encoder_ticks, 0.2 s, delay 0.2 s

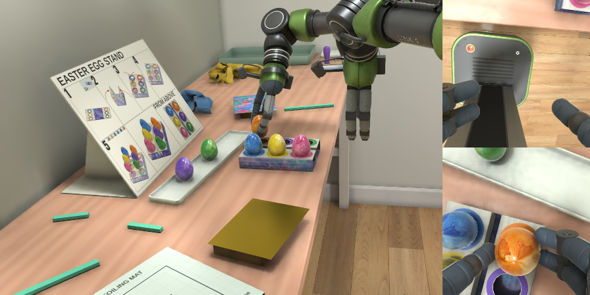R joints 11 -5 90 42 -94 50, 453 -194 72, 29 12 -95, 36 -93 -1, 34, tips 0 -26 145, 12 25 146, -12 26 146. L joints -50 -29 120 34 -55 130, 209 -26 143, 1 -14 -99, 2 -99 14, 65, tips 0 41 141, 12 -40 142, -12 -41 142. Torso joints 771. Base. Camera 141 859 462, 34 -86 -37, -94 -33 -9
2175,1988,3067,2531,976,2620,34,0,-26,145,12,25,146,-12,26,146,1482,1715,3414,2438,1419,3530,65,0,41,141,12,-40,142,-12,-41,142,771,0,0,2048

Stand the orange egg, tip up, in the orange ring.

2175,1995,3019,2529,1007,2592,19,0,-23,144,12,21,145,-12,23,145,1482,1715,3413,2438,1419,3530,65,0,41,141,12,-40,142,-12,-40,141,771,0,0,2048
